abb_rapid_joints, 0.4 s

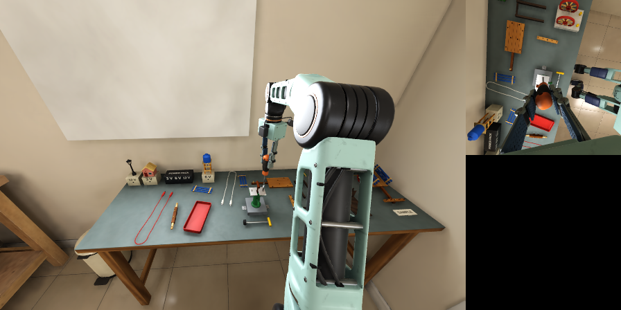R joints 24 24 13 76 -5 81 60, 538 -132 296, 0 0 -100, -95 -32 0, 32. Torso joints 306. Base. Camera 8 118 666, 84 -16 -51, -18 -98 0
MoveAbsJ [23.6,23.8,12.9,75.7,-5.2,81.0,60.3], vmax, fine, tool0;
g_MoveTo 32.0;
Set_torso [306.4];
Set_base [0.0,0.0,0.0];

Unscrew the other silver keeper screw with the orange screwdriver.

MoveAbsJ [31.1,24.6,24.2,76.7,-10.6,80.3,10.9], vmax, fine, tool0;
g_MoveTo 0.0;
Set_torso [305.4];
Set_base [0.1,-0.2,0.0];
